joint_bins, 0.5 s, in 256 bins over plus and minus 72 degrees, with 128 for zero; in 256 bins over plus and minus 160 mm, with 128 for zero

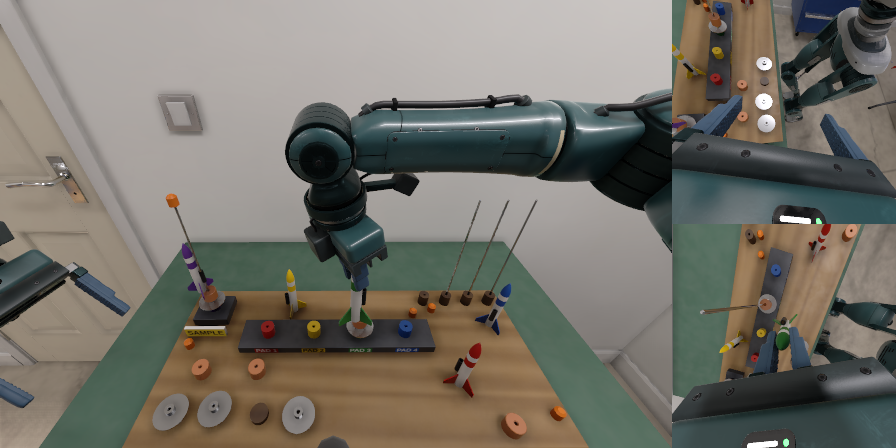R joints 107 15 -92 103 99 -100 -32, 398 -32 288, 11 -21 -97, -88 -48 0, 17. L joints 96 92 -96 111 135 -88 93, 310 321 258, -19 -68 -70, -96 26 1, 110. Torso joints 411. Base. Head 0 35. Camera 117 -1 576, 82 -1 -57, -1 -100 0

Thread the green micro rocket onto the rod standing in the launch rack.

156 117 116 91 160 120 144 35 128 128 128 128 128 128 128 255 128 128 128 128 128 128
